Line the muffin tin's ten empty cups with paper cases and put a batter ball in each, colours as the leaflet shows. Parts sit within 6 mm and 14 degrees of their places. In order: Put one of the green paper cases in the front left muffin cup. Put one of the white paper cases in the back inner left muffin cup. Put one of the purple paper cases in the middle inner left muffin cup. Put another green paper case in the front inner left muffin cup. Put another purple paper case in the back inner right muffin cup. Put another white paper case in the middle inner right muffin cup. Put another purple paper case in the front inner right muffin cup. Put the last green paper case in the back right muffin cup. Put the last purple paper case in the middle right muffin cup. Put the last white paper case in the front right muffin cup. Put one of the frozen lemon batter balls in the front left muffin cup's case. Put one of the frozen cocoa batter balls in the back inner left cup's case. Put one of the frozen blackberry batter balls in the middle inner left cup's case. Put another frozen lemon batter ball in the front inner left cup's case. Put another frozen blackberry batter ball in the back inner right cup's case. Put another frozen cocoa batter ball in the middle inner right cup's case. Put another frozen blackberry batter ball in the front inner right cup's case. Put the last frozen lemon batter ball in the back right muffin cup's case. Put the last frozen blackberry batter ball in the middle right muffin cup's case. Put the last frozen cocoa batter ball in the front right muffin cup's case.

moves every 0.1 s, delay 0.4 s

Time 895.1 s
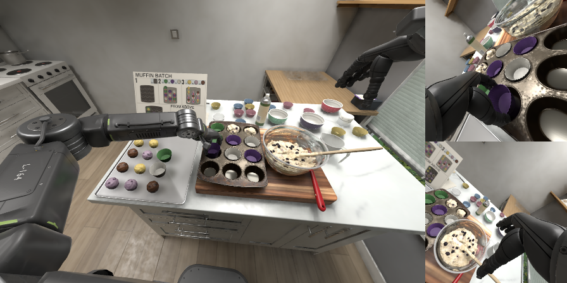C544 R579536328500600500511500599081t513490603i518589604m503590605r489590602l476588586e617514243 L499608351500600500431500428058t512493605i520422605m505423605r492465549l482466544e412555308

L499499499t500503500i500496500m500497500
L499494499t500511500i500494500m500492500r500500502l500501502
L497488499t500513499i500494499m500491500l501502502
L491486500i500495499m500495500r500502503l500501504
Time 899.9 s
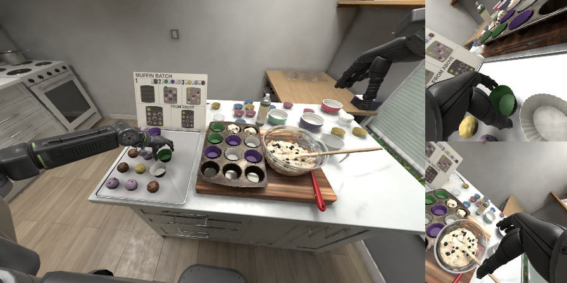C544 R579536328500600500511500599081t513490603i518589604m503590605r489590602l476588586e617514244 L444622356500600500433500426065t512498605i520421606m505419605r492466556l482467550e384558282

L505462497500498500500
L513454495500497500500t501493500i500505500l501500498
L529456489500496500500t500493500r500500498l501499498
Re500501501 L545464484500496500500r500500498e510487515
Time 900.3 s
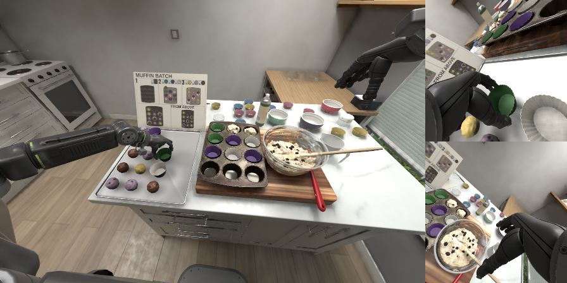C544 R579536328500600500511500599081t513490603i518589604m503590605r489590602l476588586e617514244 L444620355500600500433500426060t512496605i520423606m505423605r492466555l482467550e383558282

L558478480500496500500e516490523
L564489479500496500500m500503500r500500498l500500498e523494530
L566497478500496499500e529498534
L567499477500496499500e534498536
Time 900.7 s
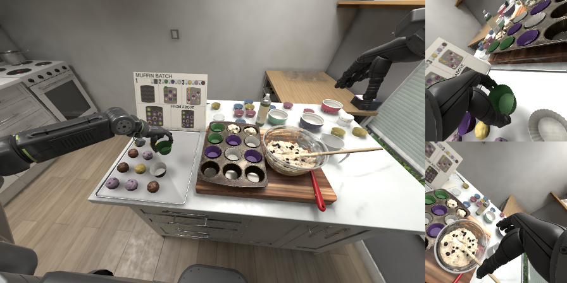C544 R579536328500600500511500599081t513490603i518589604m503590605r489590602l476588586e617514244 L448606354500600500435500424058t513495605i520424605m505424605r492466552l483467547e383554282

L567499476500496499500r499499499l500499499e541498538
L567499476500496500500e545500538
L567499476501496499500e552500537
L567500476501495499500e558501535
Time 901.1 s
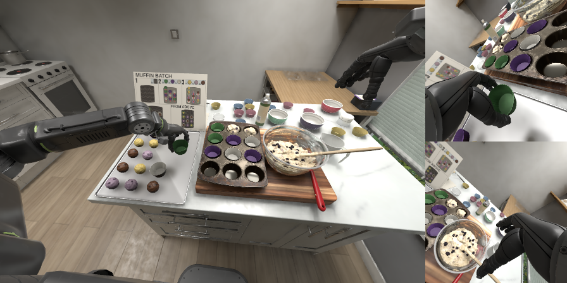C544 R579536328500600500511500599081t513490603i518589604m503590605r489590602l476588586e617514244 L469600348500600500439500421058t512495605i520424605m505424605r492466550l482466545e390551291

L567500476500495499500e563498532
Re499501501 L567499476500496499500e567487527
L566499476500496500500e571475521
L565500477501496500500e574471514
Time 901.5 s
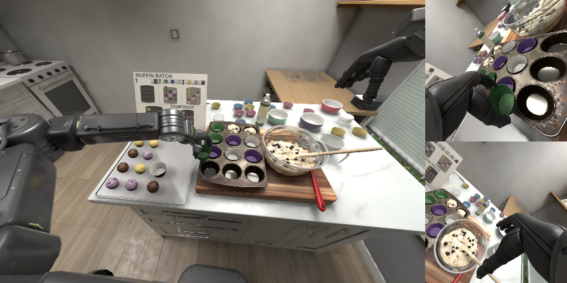C544 R579536328500600500511500599081t513490603i518589604m503590605r489590602l476588586e617514244 L489600341500600500442500418058t512495605i520424605m505424605r491465549l482466544e405551304

L560503479501496500500e570477508
L553509481501496499500e563489503
L539515485
L525520490
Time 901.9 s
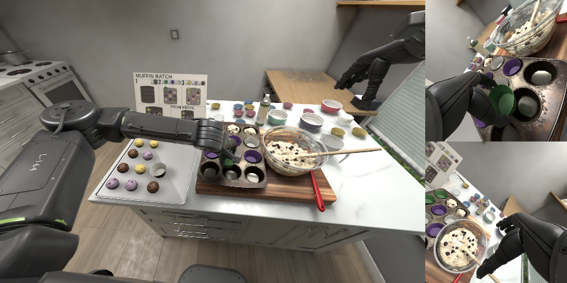C544 R579537328500600500511500599081t513490603i518589604m503590605r489590602l476588586e617514243 L513601333500600500447500415058t512495605i520424605m505424605r491465549l482465544e427548314

L512517494
L504513497
L500506499500500500500
hold
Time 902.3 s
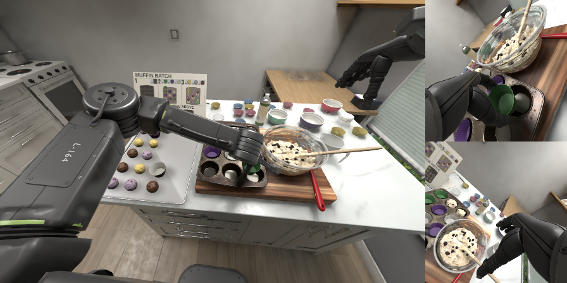C544 R579536328500600500511500599081t513490603i518589604m503590605r489590602l476588586e616514244 L534603326500600500452500412058t512495605i520424605m505424605r491465549l482465544e449541316

L499500499
hold
hold
hold
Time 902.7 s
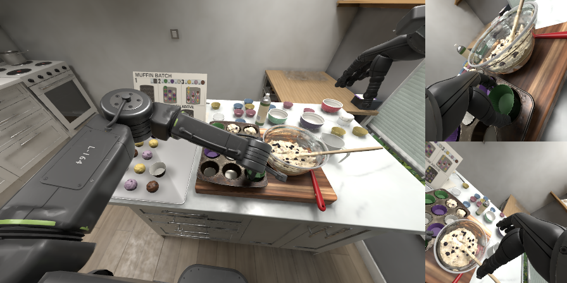C544 R579536328500600500511500599081t513490603i518589604m503590605r489590602l476588586e616513244 L538608324500600500452500412058t512495605i520424605m505424605r491465549l482465544e454545316

hold
L498499499
L497499499
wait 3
L499500499
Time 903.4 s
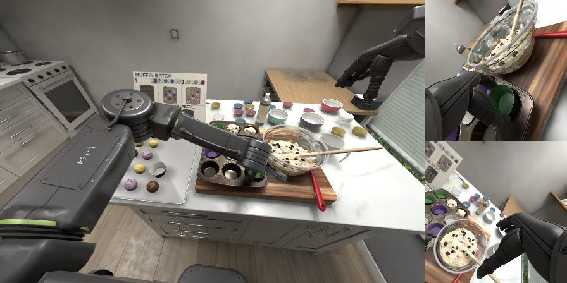C544 R579536328500600500511500599081t513490603i518589604m503590605r489590602l476588586e616514244 L538608324500600500452500412058t512495605i520424605m505424605r491465549l482465544e454545316

hold
Lt500495500i499503500m500502500r500499499
L498503499t500498500i500501500m500501500r500500499
L498507499t500501500i500499500m500499500r500501500
L498507499t500501500i500499500m500498500r500500501
L499504500t500502500i500498500m500498500
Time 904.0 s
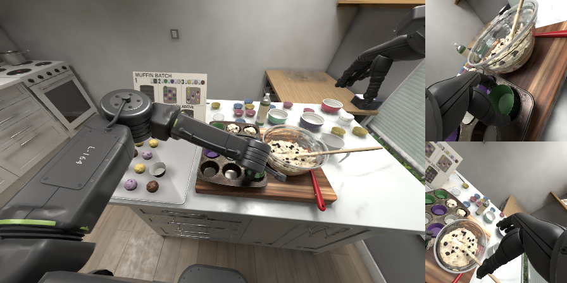C544 R579536328500600500511500599081t513490603i518589604m503590605r489590602l476588586e616514244 L538608325500600500452500412058t512495605i520424605m505424605r491465549l482465544e453545316

Lt500502500i500497500m500497500
L499498499t500507500i500494500m500495500r500500501l500500501
L499493499t500511499i500493500m500489500r500500502
L497488500i499496500m500491500r500500503
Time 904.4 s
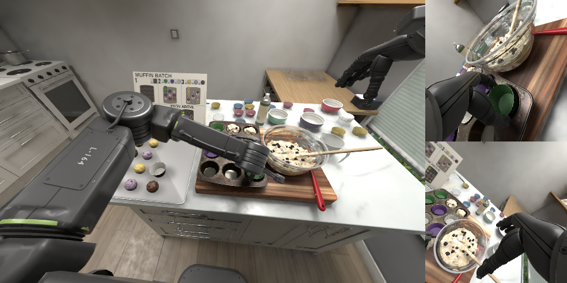C544 R579536328500600500511500599081t513490603i518589604m503590605r489590602l476588586e616514244 L537610325500600500452500412061t512496604i520422605m505422605r492465549l482465544e453546316

L490486504i500497500m500496500l501502503
L481486510i500498500
L467490518r500500502l500501503e467490499
L456493525500501500500
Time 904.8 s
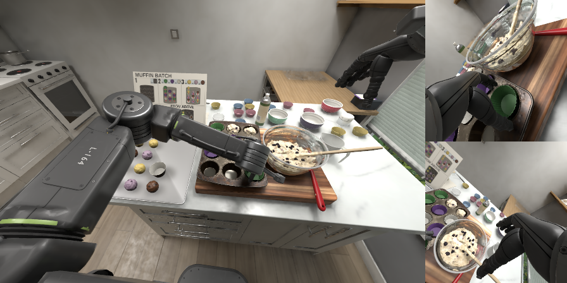C544 R579536328500600500511500599081t513490603i518589604m503590605r489590602l476588586e616514244 L537609325500600500452500412078t512505604i520415605m505414606r492465551l482465545e453546316

L447496531500502500500
L442497534r500500501l500500502
L439498535500502500500r500501501e442498487
L438499536500502500500
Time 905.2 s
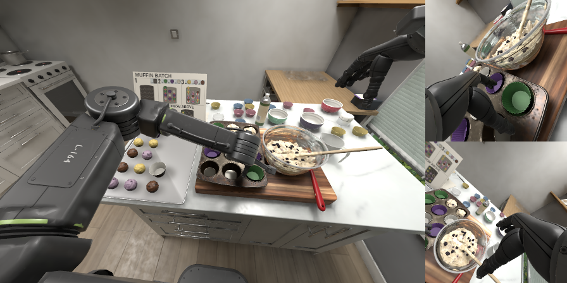C544 R579536328500600500511500599081t513490603i518589604m503590605r489590602l476588586e616514244 L530605329500600500452500412081t512508604i520413605m505412606r492465553l482467548e447543316

L438499536500502500500r500501501
L439499536
L439500536500502500500e460500480
L439500536
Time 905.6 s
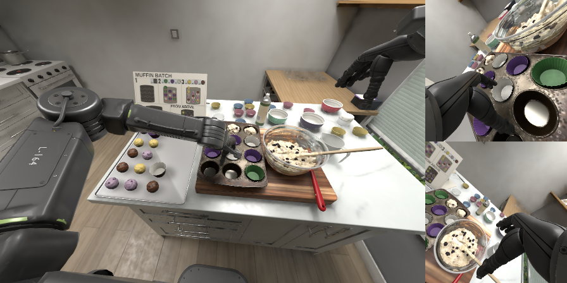C544 R579536328500600500511500599081t513490603i518589604m503590605r489590602l476588586e617514243 L511605341500600500450500414081t512508603i520413605m505412606r492466555l482467550e428542313

L439499536500502500500
L439499536
L439499536501502500500
L439499536
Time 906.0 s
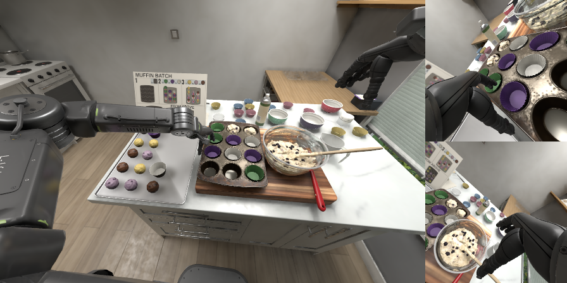C544 R579536328500600500511500599081t513490603i518589604m503590605r489590602l476588586e617514243 L490605354501600500448500415081t512508603i520413605m505412606r492466555l482467550e411543307

L439499535501502501500e488505491
L439499535500502501500
L439499536
L439500536501502500500
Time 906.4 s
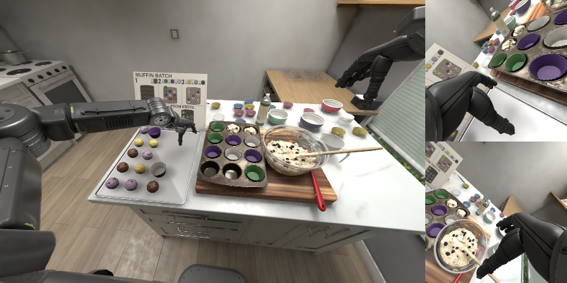C544 R579536328500600500511500599081t513490603i518589604m503590605r489590602l476588586e617514243 L469605367501600500446500416081t512508603i520413605m505412606r492466555l482467550e401544300

L440502535501502500500
L441505535
L446512531501502501500
L454520527
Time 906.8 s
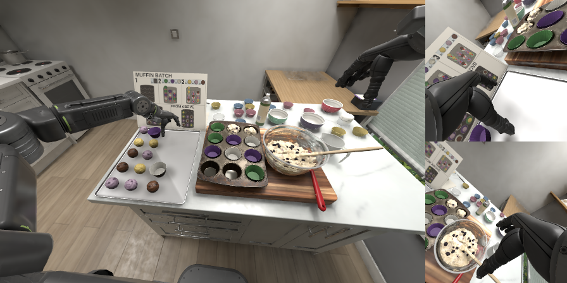C544 R579536328500600500511500599081t513490603i518589604m503590605r489590602l476588586e617514244 L448604379501600499444500417081t512508603i520413605m505412606r492466555l482467550e397547298

L468526518
L481527510
L492521504
L498514500
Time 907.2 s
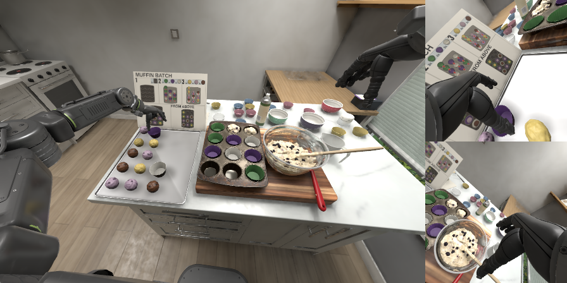C544 R579536328500600500511500599081t513490603i518589604m503590605r489590602l476588586e617514243 L429607391501600500442500419081t512508603i520413605m505412606r492466555l482467550e400553300

L500506499
hold
L501500499500500500500
hold
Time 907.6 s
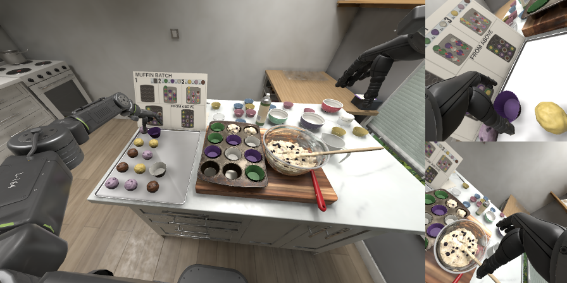C545 R579536328500600500511500599081t513490603i518589604m503590605r489590602l476588586e617514243 L422615395501600500442500419081t512508603i520413605m505412606r492466555l482467550e406560304

hold
L500499498
hold
L499500498
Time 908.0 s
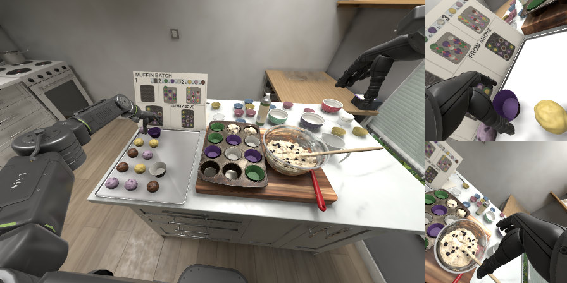C544 R579536328500600500511500599081t513490603i518589604m503590605r489590602l476588586e617514243 L422617396500600500442500419081t512508603i520413605m505412606r492466555l482467550e407561305

L498506498
L497512498
L497512499
L498509499
L499505498
Le504498503
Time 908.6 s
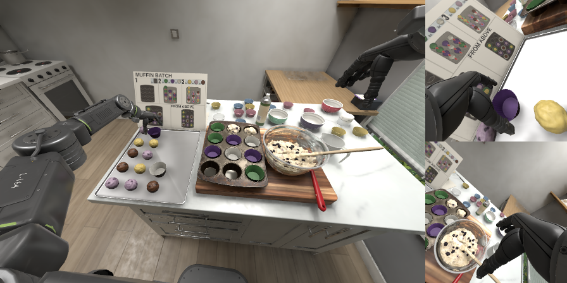C544 R579536328500600500511500599081t513490603i518589604m503590605r489590602l476588586e617514243 L422617395500600500442500419081t512508603i520413605m505412606r492466555l482467550e407561305

hold
hold
hold
hold
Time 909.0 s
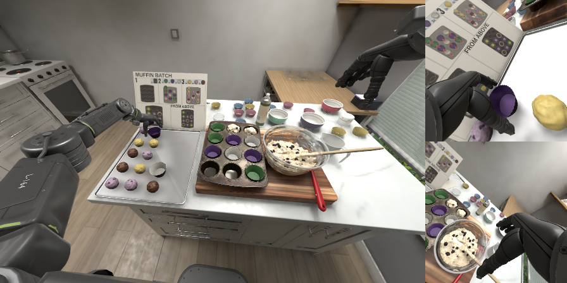C545 R579536328500600500511500599081t513490603i518589604m503590605r489590602l476588586e617514243 L421621395500600500442500419081t512508603i520413605m505412606r492466555l482467550e409563305

L501499499500502500500t501491501i500505500m500505500
L501498499500503500500t501485501i500510500m500510500
Li500509500m500511500
Lt500495500i500506499m500511500
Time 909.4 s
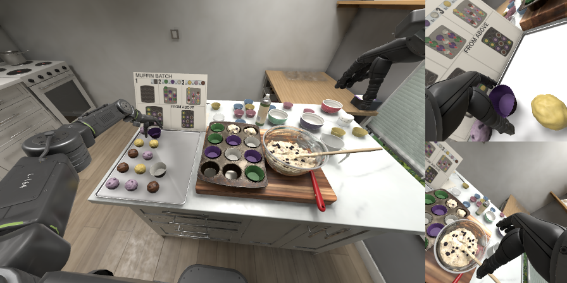C544 R579537328500600500511500599081t513490603i518589604m503590605r489590602l476588586e617514243 L421622395500600500442500419081t512508603i520413605m505412606r492466555l482467550e409563305

L501496498i500494499m500505500
L501492498t500494500i500499500m500499500
L500484498t500488500i500502500m500499500r500500498l501500498
L501476497m500501500
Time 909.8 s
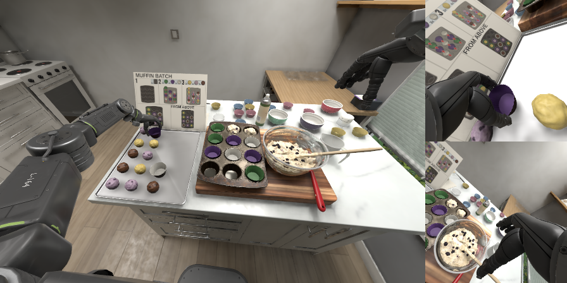C545 R579537328500600500511500599081t513490603i518589604m503590605r489590602l476588586e617514243 L421622396500600500440500420061t513496604i520423606m505422606r492466555l482467550e410564306

L507465493500501500500t500493500m500505499r500500497l501500498
L514457489i499504500m500506499l500500498
L526457480500502500500r500500498l500500498
Re498499502 L537464472t501493500m500504500r500500498l500500498e476474483
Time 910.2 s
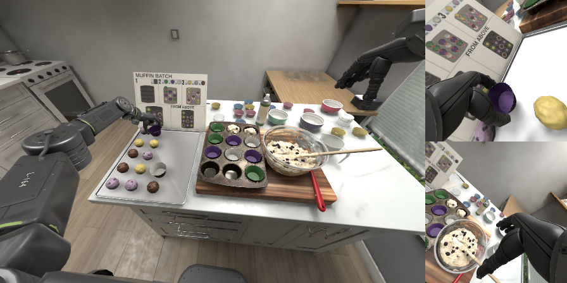C545 R579536328500600500511500599081t513490603i518589604m503590605r489590602l476588586e617514243 L421619396500600500440500420058t513492605i520421605m505423606r492466554l482467550e409562306

L547476465500502500500r500500498l500500498e479478484
L552486461e483483485
L555493459499502499500e488487488
L555497459499502499500t500493500r500499498l500499499e494490494
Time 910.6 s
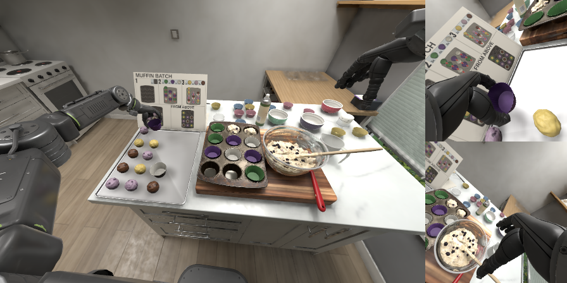C545 R579536328500600500511500599081t513490603i518589604m503590605r489590602l476588586e617514243 L427605392500600500438500421057t513492605i520422605m505424605r492466552l482467547e403555302

L555499459499502499500e498490497
L555500460499502499500e502489500
L556500459499503499500
L556500459
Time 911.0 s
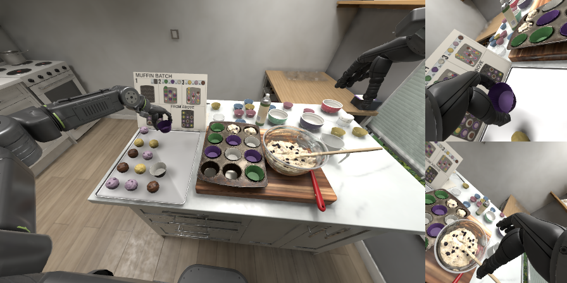C544 R579536328500600500511500599081t513490603i518589604m503590605r489590602l476588586e617514243 L444600379499600501437500422057t513492605i520422605m505424605r492467550l482467545e396548296

L555499460500502500500i500503501r500499499l500499499
L554500460500502500500
L554499460
L554499460500502499500e524494517
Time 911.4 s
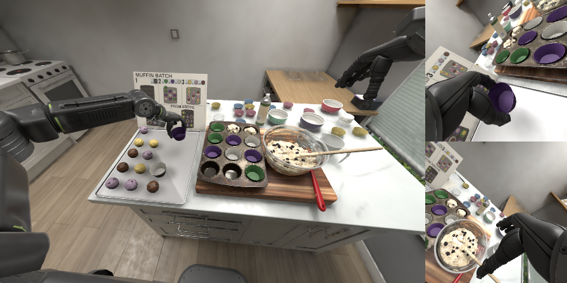C544 R579536328500600500511500599081t513490603i518589604m503590605r489590602l476588586e617513243 L463600366500600500435500424057t513492605i520422605m505424605r492466549l482466545e396544296

L554500460500502499500e530492519
L554500460500502499500
L554501460499502500500
L553502460499502500500
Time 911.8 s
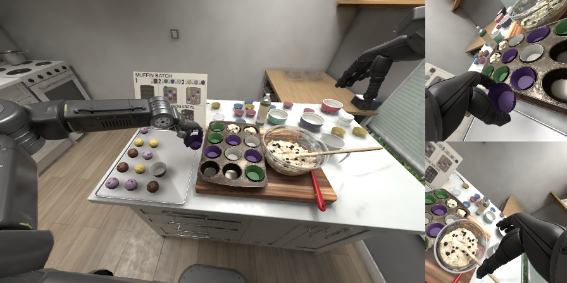C544 R579536328500600500511500599081t513490603i518589604m503590605r489590602l476588586e617513243 L482600353499600500434500425057t513492605i520422606m505424605r492465548l482465544e400542300

L550506463500502499500
L544510467500502499500
L533515475e533509513
L521518483e524509509
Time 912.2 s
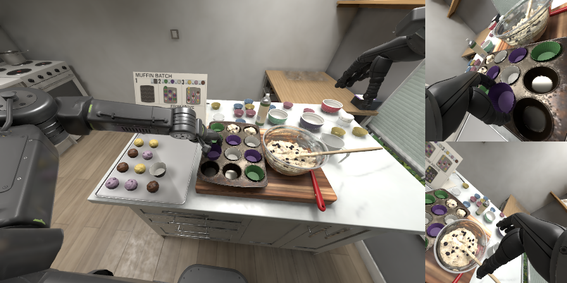C544 R579536328500600500511500599081t513490603i518589604m503590605r489590602l476588586e617514243 L501600339499600500432499426057t513492605i520422606m505424605r492465548l482465544e411539306

L511516490
L504511495
L500506498t499493499i500504500
hold
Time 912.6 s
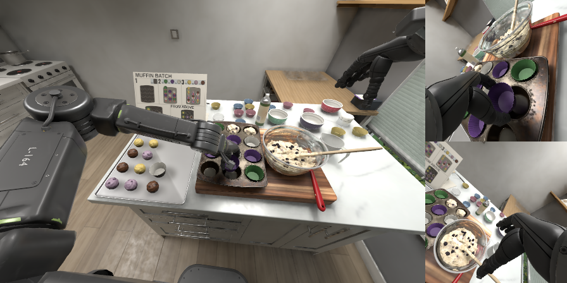C544 R579536328500600500511500599081t513490603i518589604m503590605r489590602l476588586e616514243 L515604329499600500431500428057t513492605i520422606m505424605r492465548l482465544e424541312

hold
hold
hold
L497504499t500496500i500501500m500502500
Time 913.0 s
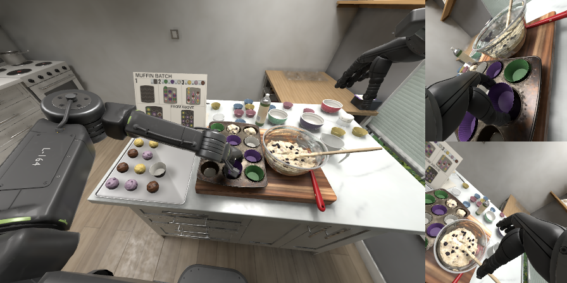C544 R579536328500600500511500599081t513490603i518589604m503590605r489590602l476588586e616514243 L517608327500600500431500428057t513492604i520422605m505424605r492465548l482465544e428544314

L495507498t501500500i500500501m500501500
L495507498t500501500i500499500m500499500
L497504499t500502500i500499500m500498500
Lt500502500i500498500m500497500
L499499499t500503500i500497500m500497500
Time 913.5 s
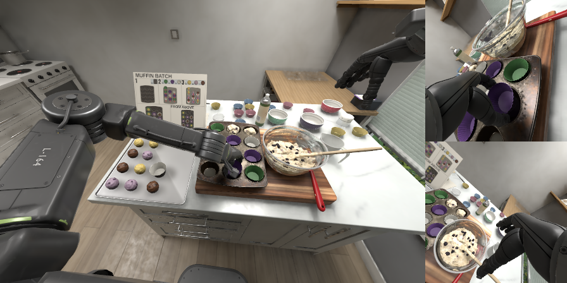C544 R579536328500600500511500599081t513490603i518589604m503590605r489590602l476588586e616514243 L517609327500600500431500428057t512492604i520422605m505424605r492465548l482465544e427544314

L499494499t500511500i500495500m500492500r500501502l500500501
L497488499t500514500i500493499m500490500r500502503l501502503
L489486500i499494499m500493500r500501505
L478486501l500501502
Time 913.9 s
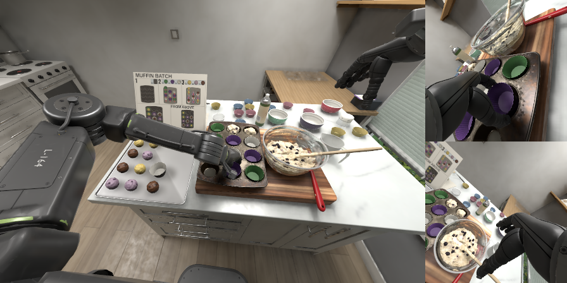C544 R579536328500600500511500599081t513490603i518589604m503590605r489590602l476588586e617514243 L516611327500600500431500428062t512495604i520419606m505421605r492465548l482465544e427546314

L462489503i499500500r500500502l500500501
L448492505r500500502l500500501e452493478
L438496506i500501500l500500501e445495471
L432498507r500500502l500500501
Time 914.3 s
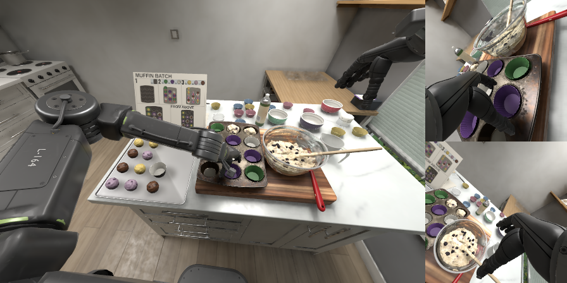C544 R579536328500600500511500599081t513490603i518589604m503590605r489590602l476588586e616514243 L514607327500600500431500428081t512509604i520412605m505412605r492466552l482467546e425544313

L430499507l500500501
L429500507l500500502
L429500507500500501500
L429500507
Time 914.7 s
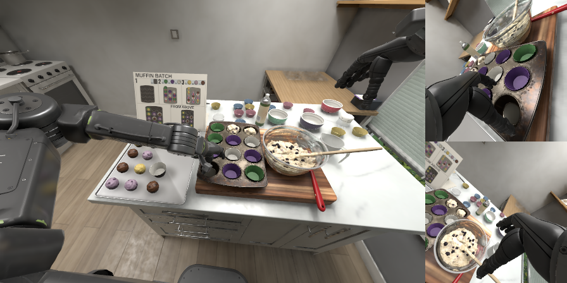C544 R579536328500600500511500599081t513490603i518589604m503590605r489590602l476588586e617514243 L497605330500600500431500428081t512509604i519413605m505412605r492466554l482467548e410542306

L429502507
L430505507
L436512506
L445519505
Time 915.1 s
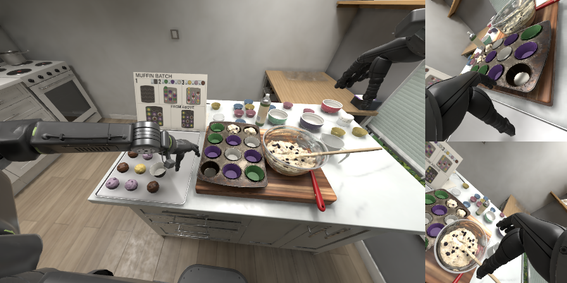C544 R579536328500600500511500599081t513490603i518589604m503590605r489590602l476588586e617514243 L473605332500600500431500428081t512509604i520413605m505412605r492466555l482467550e390544291

L462525503
L477526502
L489521500
L496514500
